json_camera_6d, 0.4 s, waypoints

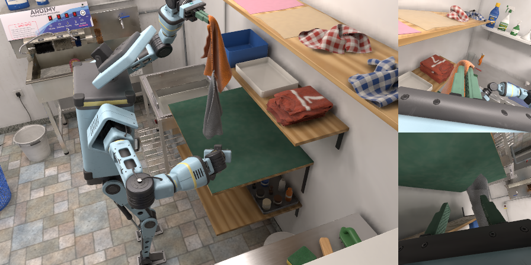R 90 84 1456, 13 -13 98, -99 -3 12, 60. L 39 -469 1355, 68 58 -44, -72 47 -51, 4. Base. Camera 2092, -5 -77 -64
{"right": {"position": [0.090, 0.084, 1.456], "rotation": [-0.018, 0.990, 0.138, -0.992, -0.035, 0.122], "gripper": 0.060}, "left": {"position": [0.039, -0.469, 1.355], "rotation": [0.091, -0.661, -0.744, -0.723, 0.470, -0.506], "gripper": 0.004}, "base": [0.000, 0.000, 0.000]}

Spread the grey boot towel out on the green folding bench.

{"right": {"position": [0.090, 0.084, 1.456], "rotation": [-0.018, 0.990, 0.138, -0.992, -0.035, 0.122], "gripper": 0.060}, "left": {"position": [0.039, -0.469, 1.355], "rotation": [0.092, -0.664, -0.742, -0.723, 0.468, -0.508], "gripper": 0.000}, "base": [0.000, 0.000, 0.000]}
